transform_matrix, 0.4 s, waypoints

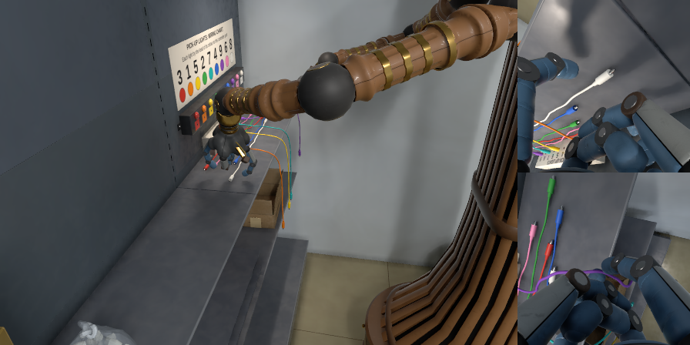R 676 -499 1047, 52 -33 -79, -66 43 -62, 0, tips 0 28 137, 10 0 178, 0 -24 93, -11 0 178. L 804 110 1036, 18 -30 -94, 5 95 -30, 0, tips 0 -25 137, 54 0 179, 0 22 89, -54 0 179. Base. Camera 399 1190 1641, 24 -84 -48, -97 -24 -5
right matrix: -0.536 -0.664 0.522 0.676 -0.844 0.425 -0.326 -0.499 -0.006 -0.615 -0.788 1.047; gripper: 0.000; thumb: 0.000 0.028 0.137; index: 0.010 0.000 0.178; middle: 0.000 -0.024 0.093; ring: -0.011 0.000 0.178
left matrix: -0.983 0.050 0.178 0.804 -0.007 0.952 -0.305 0.110 -0.185 -0.301 -0.936 1.036; gripper: 0.000; thumb: 0.000 -0.025 0.137; index: 0.054 0.000 0.179; middle: 0.000 0.022 0.089; ring: -0.054 0.000 0.179
base: 0.000 0.000 0.000

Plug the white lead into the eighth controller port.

right matrix: -0.536 -0.664 0.522 0.676 -0.844 0.426 -0.326 -0.499 -0.006 -0.615 -0.788 1.047; thumb: 0.000 0.035 0.122; index: 0.003 0.000 0.174; middle: 0.000 -0.023 0.104; ring: -0.003 0.000 0.174
left matrix: -0.983 0.050 0.178 0.804 -0.007 0.952 -0.306 0.110 -0.185 -0.302 -0.935 1.035; thumb: 0.000 -0.026 0.135; ring: -0.054 0.000 0.178
base: 0.000 0.000 0.001
